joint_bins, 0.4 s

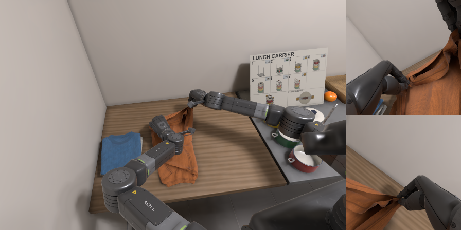R joints 84 8 -81 56 30 -49 67, 747 6 74, 34 14 -93, 94 0 34, 0, tips 14 40 125, 24 47 125, 2 48 125, -10 43 56, -22 42 51. L joints 83 35 -101 86 -5 -63 105, 701 199 34, 62 12 -77, -76 -15 -63, 0, tips 14 -41 125, 23 -46 124, 5 -52 126, -10 -43 56, -22 -42 51. Torso joints 221. Base. Camera 15 307 764, 69 -19 -69, -30 -95 -4

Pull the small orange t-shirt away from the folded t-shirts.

129 128 128 129 128 127 128 0 128 128 128 128 128 128 128 128 128 128 128 128 128 128 128 146 135 123 128 152 155 112 0 128 128 128 128 128 128 128 128 128 128 128 128 128 128 128 127 128 128 128
